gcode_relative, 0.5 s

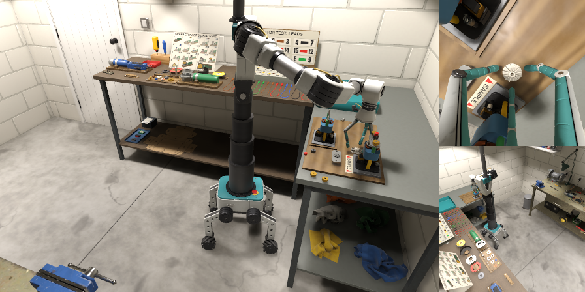R 562 -224 881, -1 0 -100, 99 -11 -1, 66, tips 0 -40 200, 34 20 199, -34 20 199. Base. Camera 22 -1445 1658, -9 83 -54, 100 9 -2

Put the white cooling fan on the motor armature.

G91 G1 X0.7 Y0.2 Z-15.2 A0.0 B0.0 C0.0 S53.1
M100 (thumb) 0.0 6.0 0.0
M100 (index) -4.7 -2.7 1.0
M100 (middle) 4.7 -2.7 1.0
